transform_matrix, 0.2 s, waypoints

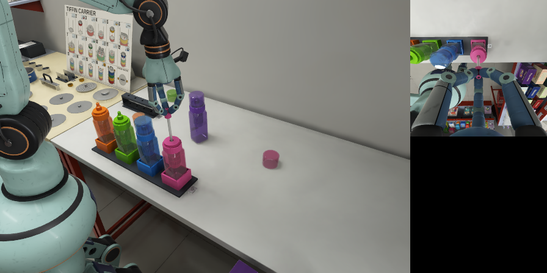R 282 -208 275, 1 -1 -100, -35 -94 1, 5, tips 0 -10 146, 9 5 146, -10 5 146. Base. Camera -105 -773 671, 55 59 -59, 71 -70 -5
matrix: 0.937 -0.350 0.007 0.282 -0.350 -0.937 -0.010 -0.208 0.010 0.006 -1.000 0.275; gripper: 0.005; thumb: 0.000 -0.010 0.146; index: 0.009 0.005 0.146; middle: -0.010 0.005 0.146
base: 0.000 0.000 0.000

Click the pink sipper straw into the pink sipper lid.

matrix: 0.937 -0.350 0.006 0.282 -0.350 -0.937 -0.008 -0.208 0.008 0.006 -1.000 0.237; gripper: 0.000; thumb: 0.000 0.001 0.139; index: -0.008 -0.003 0.135; middle: 0.006 -0.003 0.136
